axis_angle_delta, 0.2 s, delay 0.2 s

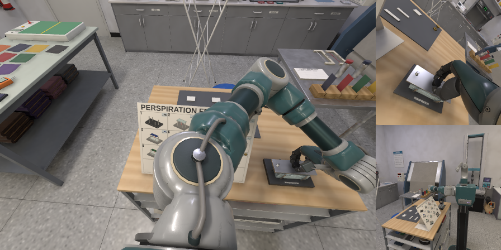R -338 -376 82, 0 -3 -100, -3 -100 3, 15, tips 16 32 124, 24 63 125, 6 62 125, -10 42 56, -22 42 51. Base. Head -86 50. Camera 52 -82 641, 5 -64 -77, -100 -7 0

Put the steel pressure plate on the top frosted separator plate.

position: 0.0 0.0 -0.2; gripper: 0.0; thumb: 0.2 2.2 -0.8; index: -0.2 -1.2 -0.4; middle: 0.0 -1.1 -0.5; ring: 0.0 0.0 0.0; little: 0.0 0.0 0.0
base: 0.0 0.0 0.0
head: 0.1 0.0
